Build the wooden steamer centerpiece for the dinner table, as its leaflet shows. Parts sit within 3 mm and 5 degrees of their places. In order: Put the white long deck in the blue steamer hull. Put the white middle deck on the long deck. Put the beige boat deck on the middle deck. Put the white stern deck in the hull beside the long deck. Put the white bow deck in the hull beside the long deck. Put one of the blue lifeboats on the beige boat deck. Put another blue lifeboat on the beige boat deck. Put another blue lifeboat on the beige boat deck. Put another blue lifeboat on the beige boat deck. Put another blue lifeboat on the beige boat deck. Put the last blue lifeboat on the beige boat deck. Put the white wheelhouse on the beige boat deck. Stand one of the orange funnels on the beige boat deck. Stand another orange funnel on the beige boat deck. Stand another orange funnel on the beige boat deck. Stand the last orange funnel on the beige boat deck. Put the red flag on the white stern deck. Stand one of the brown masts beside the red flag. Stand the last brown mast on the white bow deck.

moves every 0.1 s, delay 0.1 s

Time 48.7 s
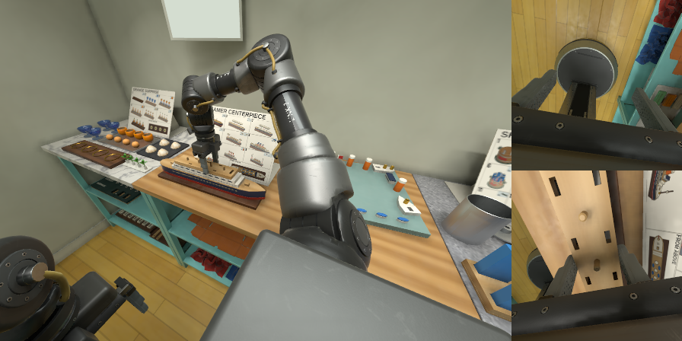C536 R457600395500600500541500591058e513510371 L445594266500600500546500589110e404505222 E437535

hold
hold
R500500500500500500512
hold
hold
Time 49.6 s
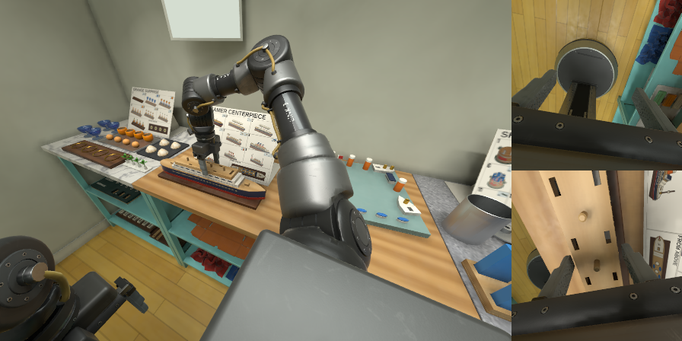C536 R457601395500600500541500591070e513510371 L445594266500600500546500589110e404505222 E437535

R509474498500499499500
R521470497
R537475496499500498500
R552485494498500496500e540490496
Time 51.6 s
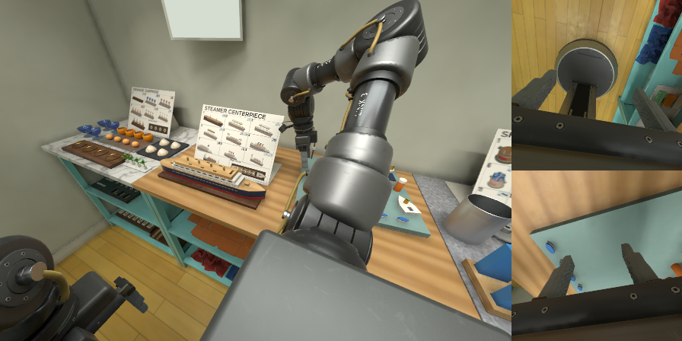C536 R557594397523597491536501593070e567500354 L445594266500600500546500589110e404505222 E437535

R560504515499499495500
R560504515499499495500
R559504515499499494500
R559504515499499494500
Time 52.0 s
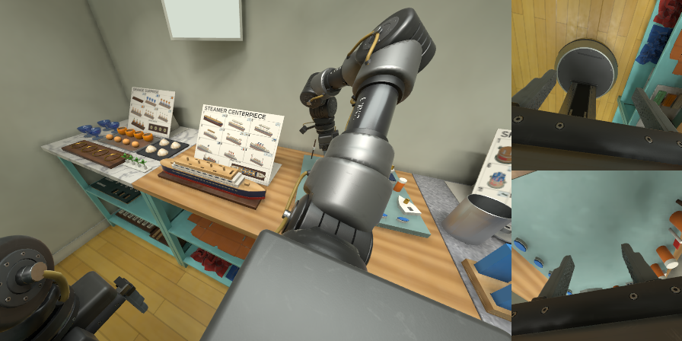C536 R581596403529595489535501594070e570503355 L445594266500600500546500589110e404505222 E437535

R560504515499499495500
R560504515499499495500
R560504515499499494500
R560504515500499494500
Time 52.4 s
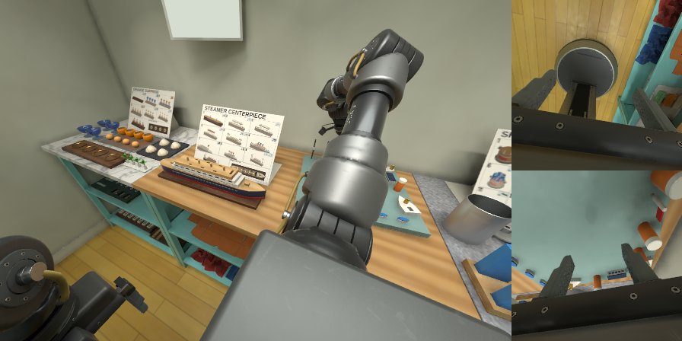C536 R605598408534593486534501594070e570509360 L445594266500600500546500589110e404505222 E437535

R559503515500499495500
R559503515499499495500
R557503515499499495500
R553503514500499495500e503553517
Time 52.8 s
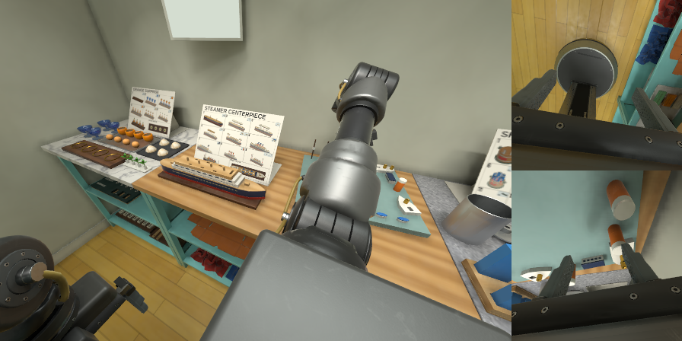C536 R629600414540590485533501594070e570524368 L445594266500600500546500589110e404505222 E437535

R540502511500499495500
R527500507
R514498504
hold
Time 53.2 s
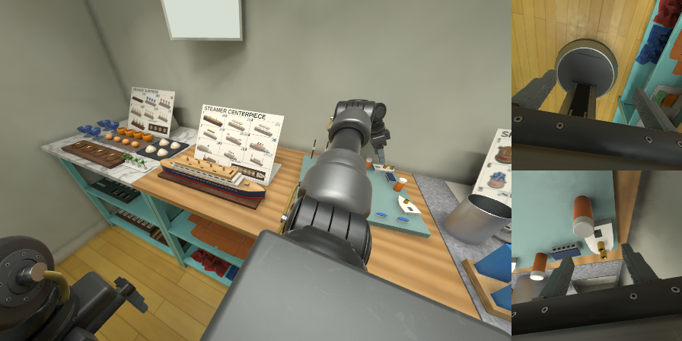C536 R645602418544588484532501595070e572543373 L444594265500600500546500589110e404505222 E437535

R501499501500499499500
hold
hold
R500511499
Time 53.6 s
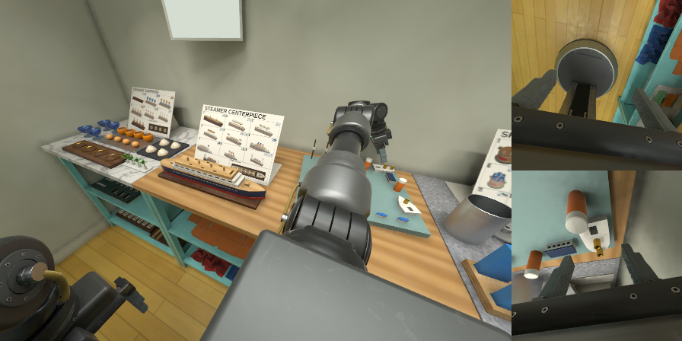C536 R647601419545588485532500595070e573545373 L445594266500600500546500589110e404505222 E437535

R500523499
R500530500
R501529501
R500523500
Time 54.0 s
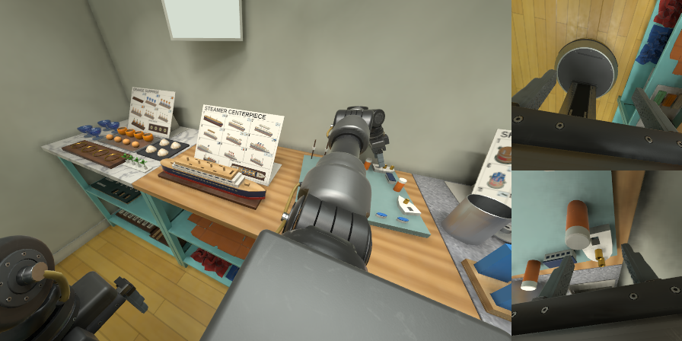C536 R647609419545588485532500595070e573549373 L445594266500600500546500589110e404505222 E437535

R500516499
R500507499
hold
hold
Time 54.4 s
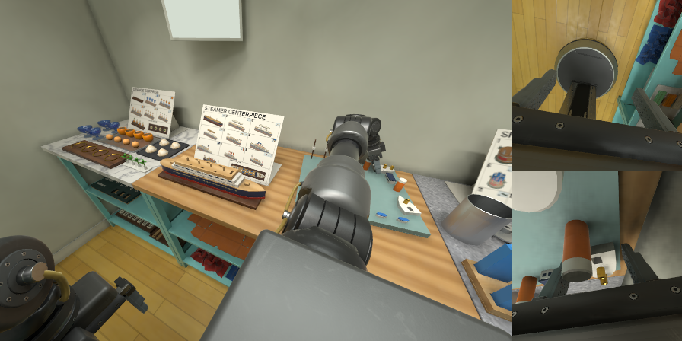C536 R647617419545588485531500595070e573553373 L445594266500600500546500589110e404505222 E437535

R500499500500499500472
hold
hold
hold
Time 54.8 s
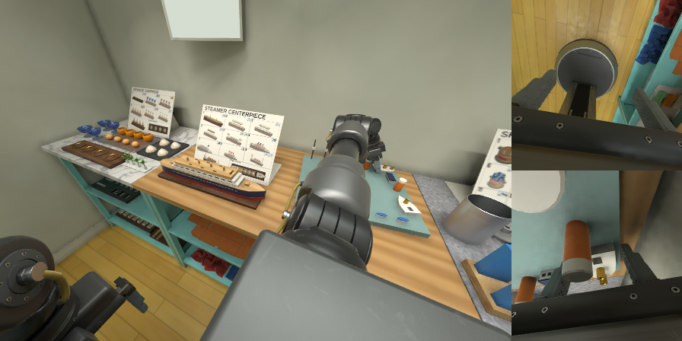C536 R647616419546588485531500595060e573552373 L445594266500600500546500589110e404505222 E437535

hold
hold
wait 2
R499486499
R498472498
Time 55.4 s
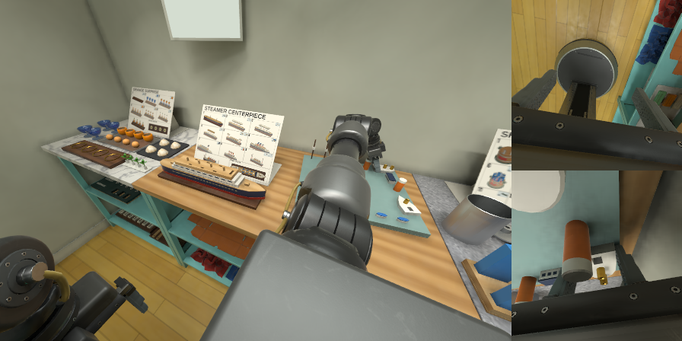C536 R647616419546588485531500595051e573552373 L445594266500600500546500589110e404505222 E437535

R492457496501497499500
R484452492500494500500
R472452488500490500500
R463460484499487500500
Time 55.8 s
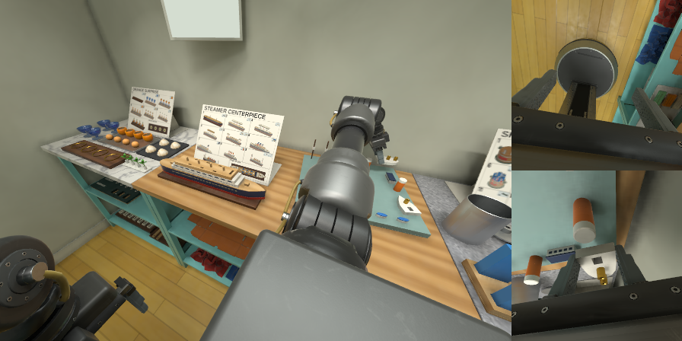C536 R643602417547588488526499596051e572535371 L445594265500600500546500589110e404505222 E437535

R456470481499483500500
R452481479500481501500
R450490479500481501500
R450495479500481501500
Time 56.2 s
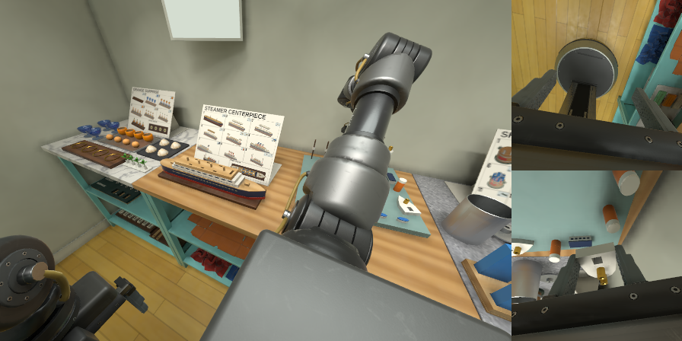C536 R627589411549587499504499600051e573506355 L445594266500600500546500589110e404505223 E437535

R449499479499481501500e497469469
R448500478499481501500e496473473
R448500478499481501500e496477475
R448500478500481501500e499482477
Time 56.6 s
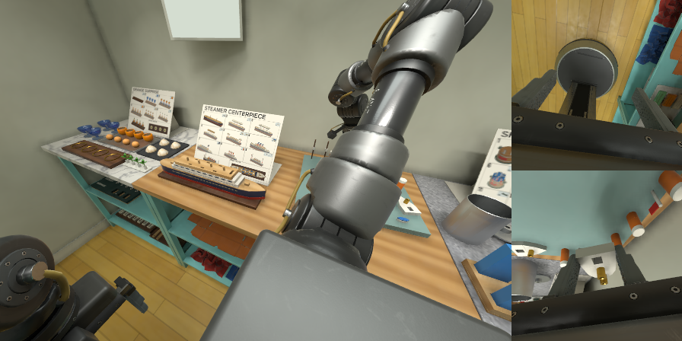C536 R606587402548587512477500597051e573492342 L445594266500600500546500589110e404505222 E437535

R448501478499481501500e509492479
R448501479499481501500e520503483
R448501481499480501500e525512490
R449501483499481501500e522515498
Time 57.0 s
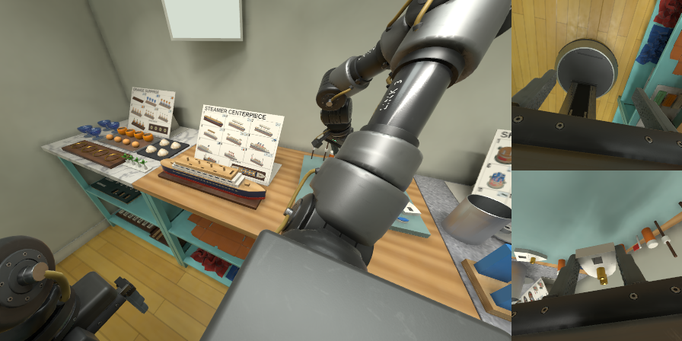C536 R584587393542587524450500587051e576488333 L445594266500600500546500589110e404505223 E437535

R447501485499481501500e509509504
R446501487500481501500e500507510
R446501490499481500500e495506516
R446501492499481501500
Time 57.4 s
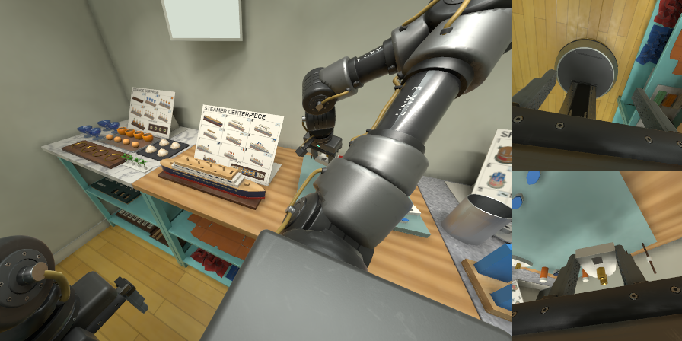C536 R563586387534587535428500570051e580492333 L445594266500600500546500589110e404505222 E437535

R446501495499481501500
R445500497499481501500
R444500500499480501500
R444501503499480501500
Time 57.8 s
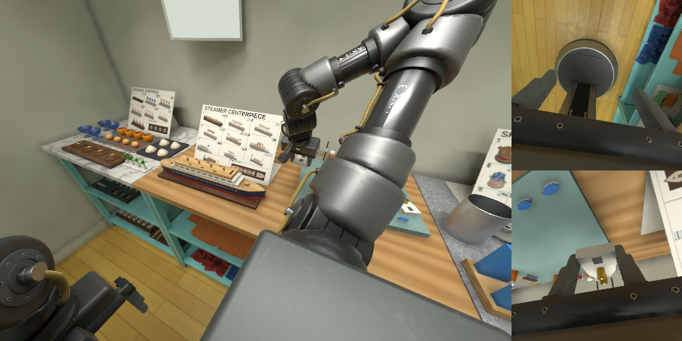C536 R541586385524587543412500548051e572491340 L445594266500600500546500589110e404505222 E437535

R444501506500481501500
R444500508500481501500
R444500511500480501500
R444500513499480501500e476510522
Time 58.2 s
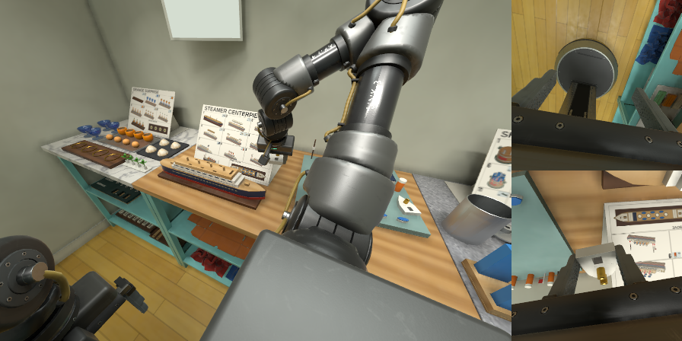C536 R519585387511587547402501521051e560490348 L445594266500600500546500589110e404505222 E437535

R444500515499481501500e477514525
R443500516500481501500e476513523
R444500516500481501500
R444500515500480501500
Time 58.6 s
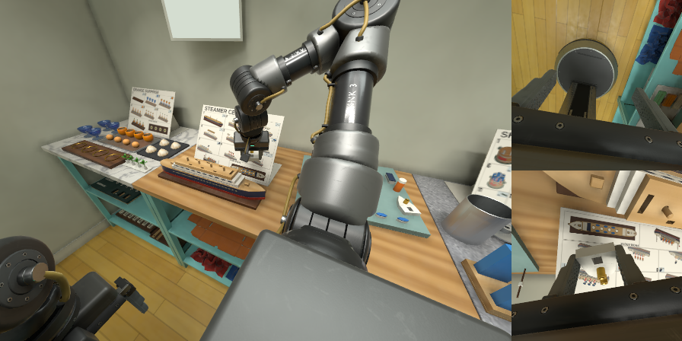C536 R496585393498588548400501494051e550494357 L445594266500600500546500589110e404505222 E437535

R443499515500480501500
R444499516500480501500
R444499516500481501500
R444499516500481501500
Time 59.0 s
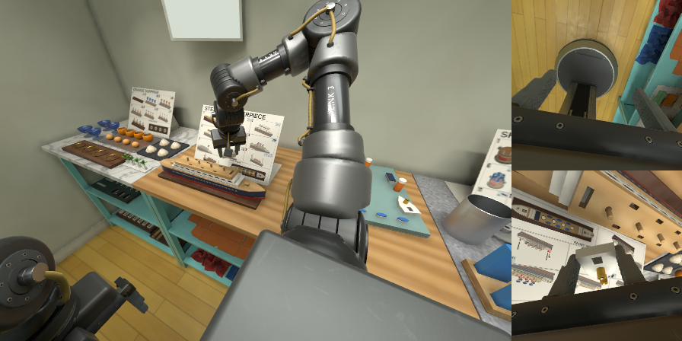C536 R473585399484588545406501466051e538496362 L445594266500600500546500589110e404505223 E437535

R444499515500480501500
R445499515500480501500
R445498516500480501500
R445499516500481501500e466516509
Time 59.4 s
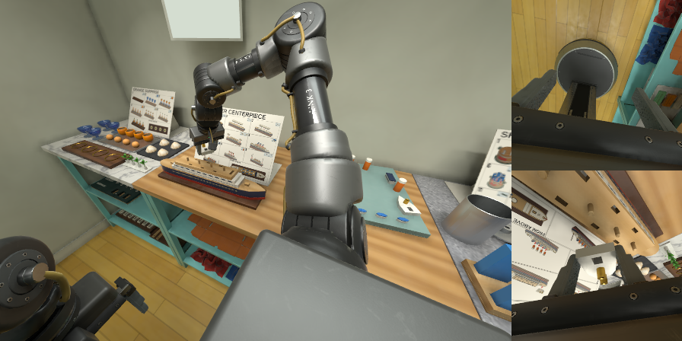C536 R450585405473588539419501441051e524499365 L445594266500600500546500589110e404505223 E437535

R445501516500481501500e464519509
R445505516500481501500e462523508
R446510516500481501500e459527507
R449517515500482501500e458530505
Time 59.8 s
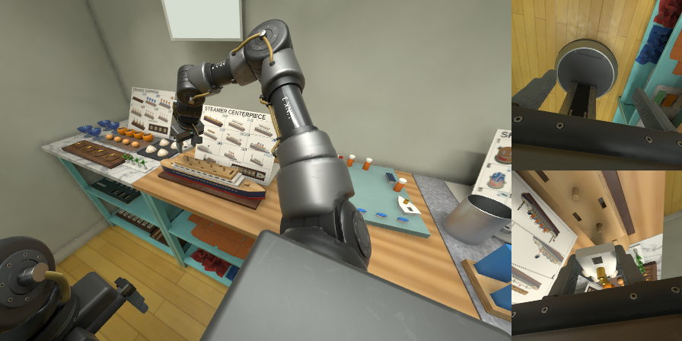C536 R427585411463588530438501421051e509505368 L445594266500600500546500589110e404505222 E437535

R458527512500485501500
R469534510500489501500
R483531507500493501500
R494523504
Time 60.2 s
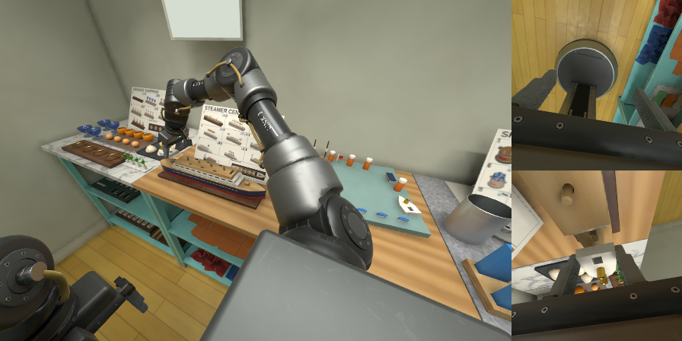C536 R410595416458588520457500410051e493517369 L445594266500600500546500589110e404505222 E437535

R500511502
R501503501
hold
hold
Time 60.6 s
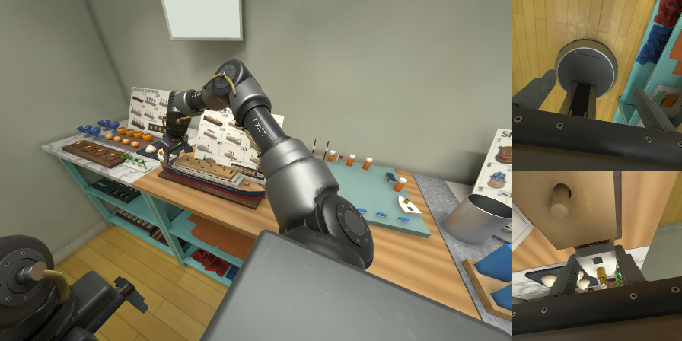C536 R408602417456588519459500409051e490521370 L445594266500600500546500589110e404505222 E437535

hold
hold
R501500500
R501500501501499500500
R502501501
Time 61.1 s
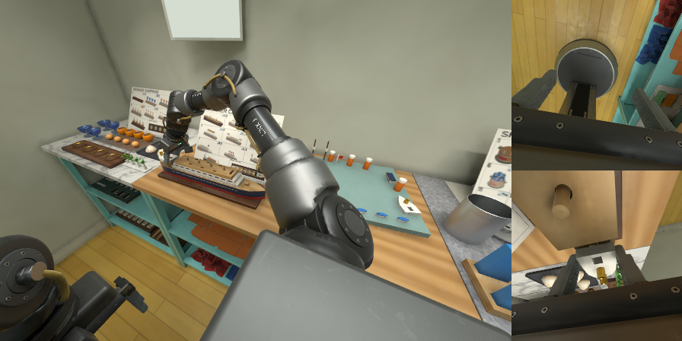C536 R408602417456588519459500409051e491522370 L445594266500600500546500589110e404505222 E437535

R502503501
R501504500
R500504500
R500504500
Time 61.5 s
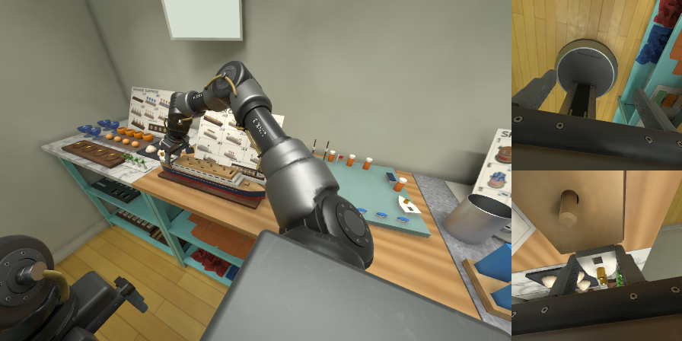C536 R408603417456588520460500408051e491522371 L445594266500600500546500589110e404505222 E437535

R500505500
R501506500
R500504500
R500503500
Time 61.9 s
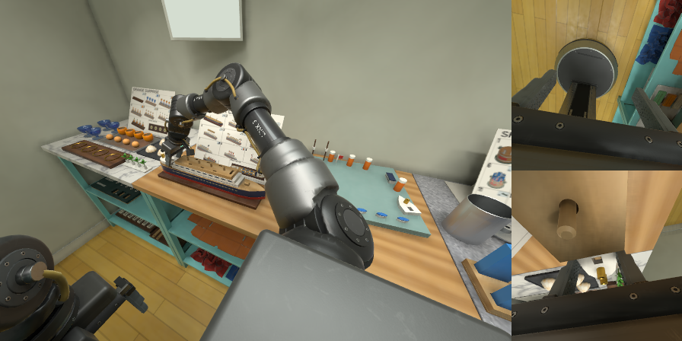C536 R408605417456588519460500408051e491523371 L445594266500600500546500589110e404505222 E437535

hold
hold
hold
R500500500500500501513
hold
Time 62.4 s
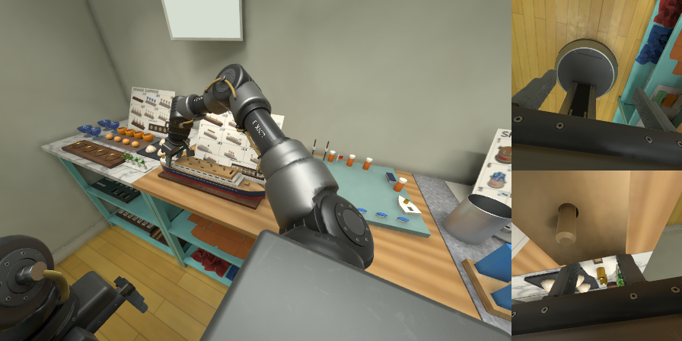C536 R408606417456588520460500408051e491524371 L445594266500600500546500589110e404505222 E437535

hold
hold
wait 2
R500495500
R500488500
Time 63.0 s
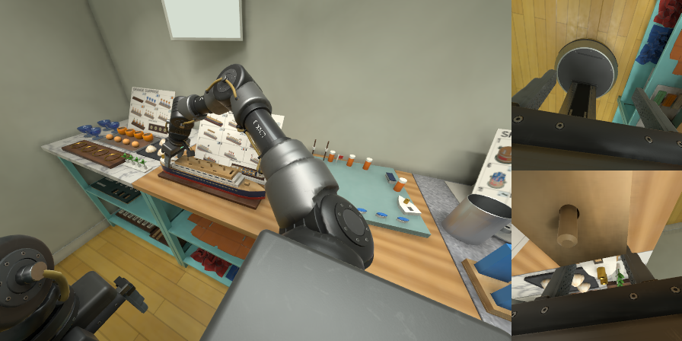C536 R408606417455587520460500408064e491524372 L445594266500600500546500589110e404505222 E437535

R500481500
R500478499
R506476497500501499505
R516471493500502498500
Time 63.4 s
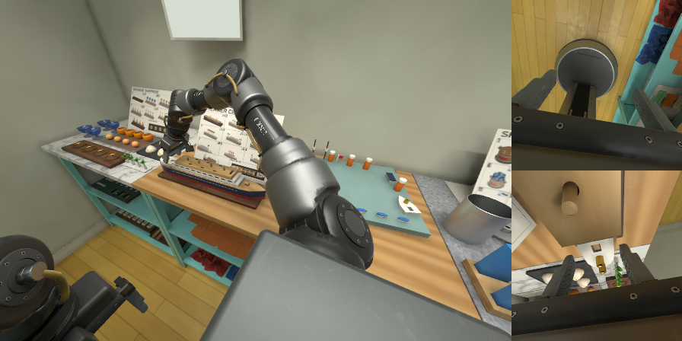C536 R408600417455587520460500408064e492520370 L445594266500600500546500589110e404505222 E437535

R530473487499504497500
R544480481498507496500
R552490478497509495500e542480502
R555496477496509494500e543485502
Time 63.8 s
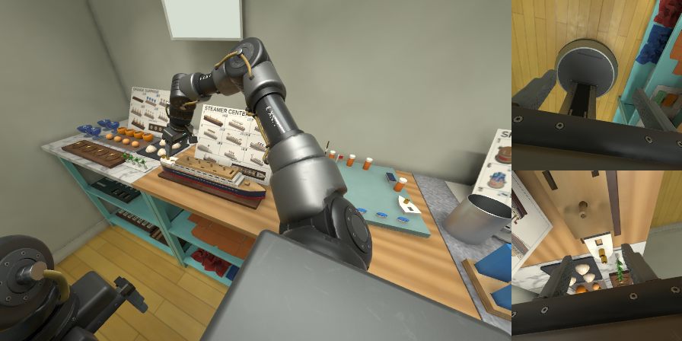C536 R419589413460589521455501411069e502510369 L445594266500600500546500589110e404505222 E437535

R555501477496509494500e541489501
R555504476496509494500e540493500
R555504475496509494500e540495500
R556504475496509494500e540498500
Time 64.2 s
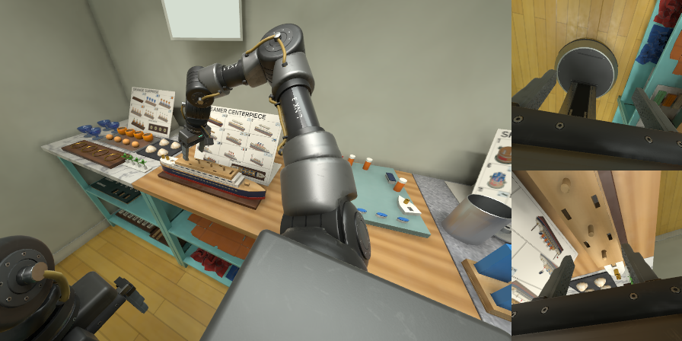C536 R442589403469593521444500417069e520505369 L445594266500600500546500589110e404505222 E437535

R555505476496509494500
R555505476496509495500
R555505476495509495500
R556505476495509494500
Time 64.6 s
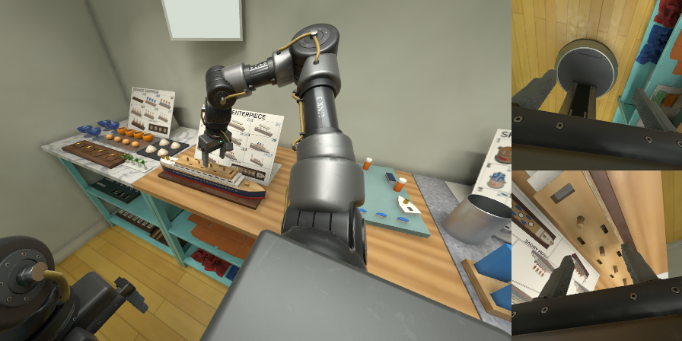C536 R464591393478595520434500425069e538506369 L445594266500600500546500589110e404505222 E437535

R556504477495509494500
R557504478495510495500
R557505479495510495500e543506488
R558505480495509495500e540495479
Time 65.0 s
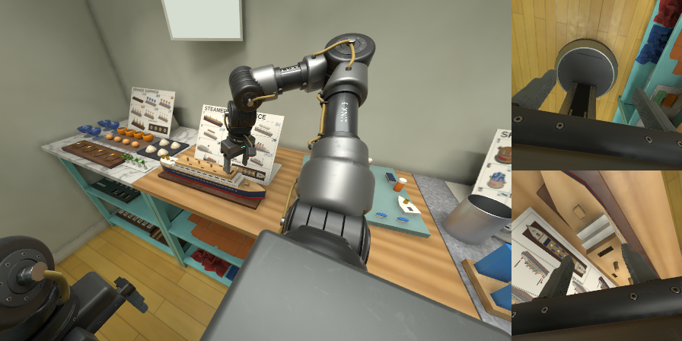C536 R487592383486598516424500435069e556510367 L445594266500600500546500589110e404505222 E437535

R558504481495509495500e540490473
R558503482494510496500e541496472
R558503483494510496500e541500471
R558504485494509496500e539501468
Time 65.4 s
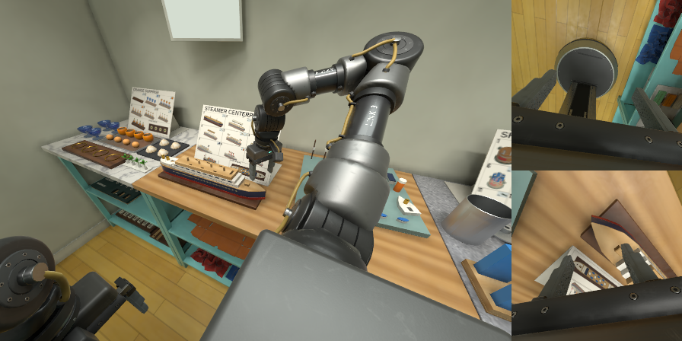C536 R510594376493599510416500445069e573509358 L445595266500600500546500589110e404505223 E437535

R559504486494509496500
R559503487494509496500
R560503488494509496500
R559503490494509497500
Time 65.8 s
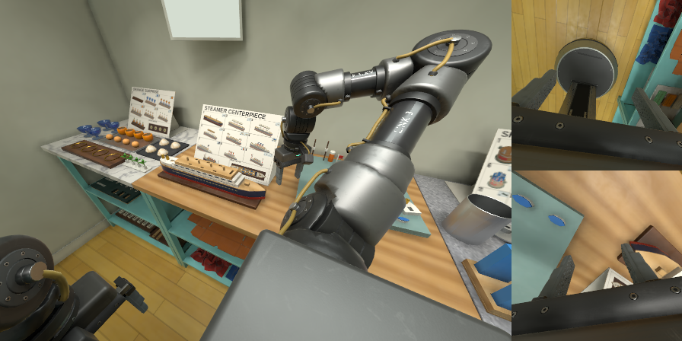C536 R534596370498600503410500456069e589509343 L445594266500600500546500589110e404505222 E437535

R558503491494509497500
R559503491494510497500
R558503492495509497500
R558503492494509498500
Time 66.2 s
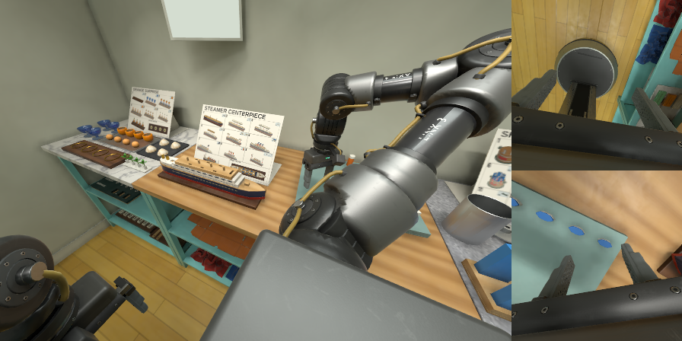C536 R558597366501600494405500468069e599509328 L445594266500600500546500589110e404505222 E437535

R558503491494509498500e502488477
R559503492494509498500e498486482
R558502492495509498500e500493488
R557502492494509498500e506504493
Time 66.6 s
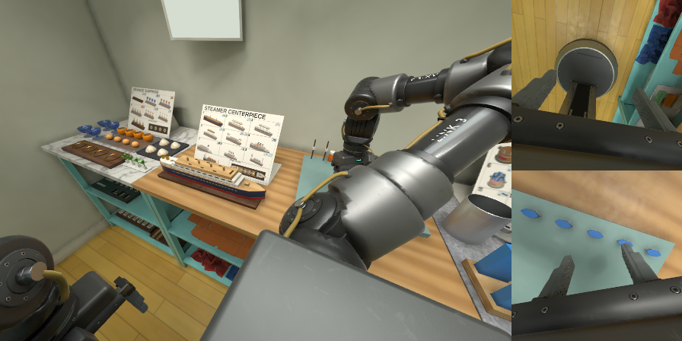C536 R582599362502599485402499481069e601506319 L445594266500600500546500589110e404505222 E437535

R558503492494509498500e501501499
R557504492494509499500e491491508
R558503492494509499500e486489515
R557502492494509498500
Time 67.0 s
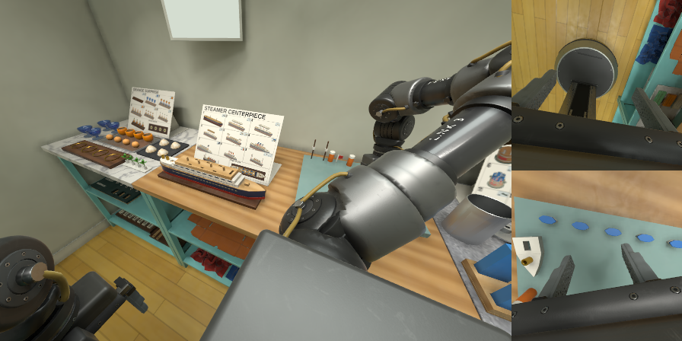C536 R605600358500597477400499494069e601506318 L444594266500600500546500589110e404505222 E437535

R556502493494508499500
R553503494495508499500
R544503495496507499500
R532501496497505499500
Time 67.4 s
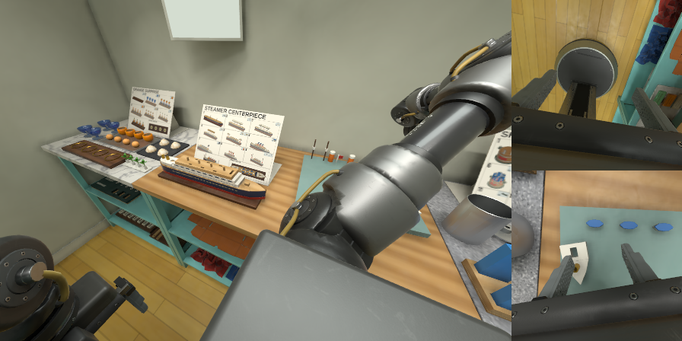C536 R628601355497595469400499506069e599508327 L445594266500600500546500589110e404505222 E437535

R518500498498502499500
hold
R501500500
R500500500500500500500
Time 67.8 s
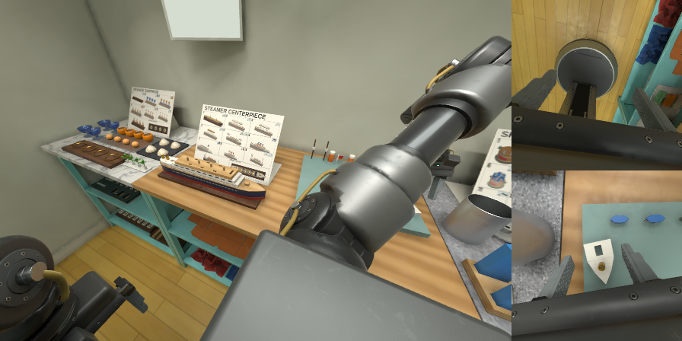C536 R637602354496594466401500511069e598512333 L445594266500600500546500589110e404505222 E437535

hold
hold
hold
hold
R499511499
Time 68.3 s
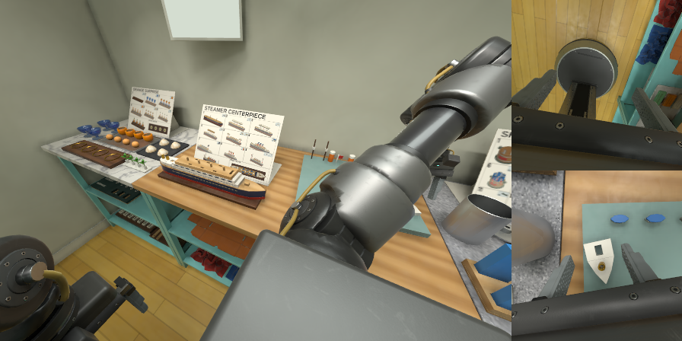C536 R637602354496594466401500511069e598512333 L445594266500600500546500589110e404505222 E437535

R499523498
R500531498
R501530499
R500523500
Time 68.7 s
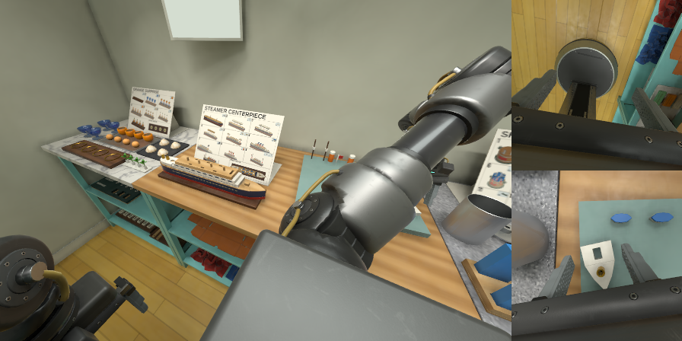C536 R637609353496594466401500511069e601516333 L445594266500600500546500589110e404505222 E437535

R499515500
R499507500
hold
hold
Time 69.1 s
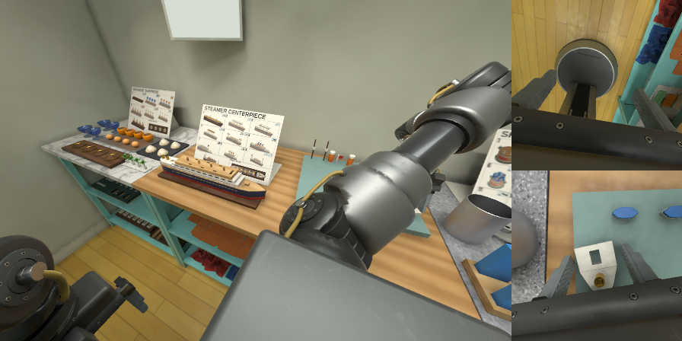C536 R637617353496594466401500511069e603521333 L445594266500600500546500589110e404505222 E437535

R500500500500500500472
hold
hold
R500499499
hold
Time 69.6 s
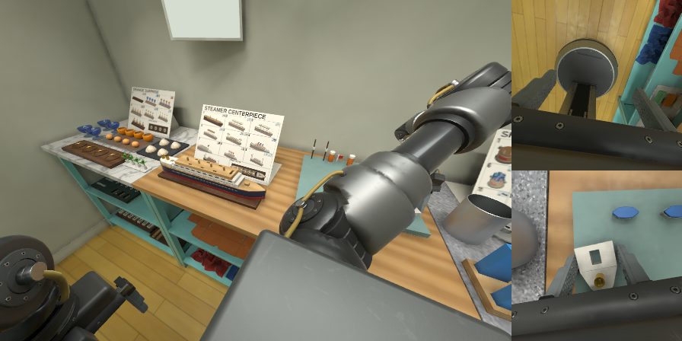C536 R637617353496594466401500511052e603521333 L445594266500600500546500589110e404505222 E437535

hold
hold
R500500500
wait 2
R491492501500503500500
R480484503500507500500
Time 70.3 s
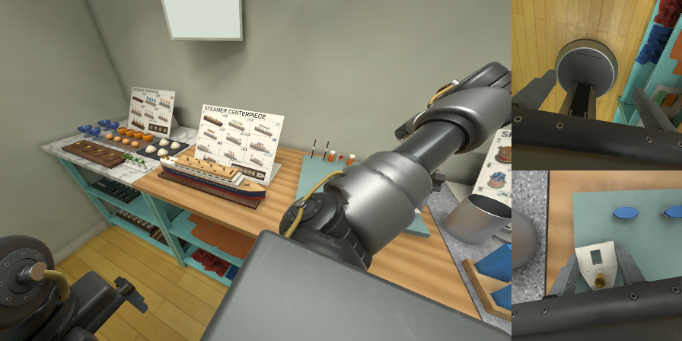C536 R637617353496594466401500511051e603521333 L445594266500600500546500589110e404505222 E437535

R466483505500513500500
R454487506500517500500e499485488
R448491507500519501500
R448493508500520501500e501491487
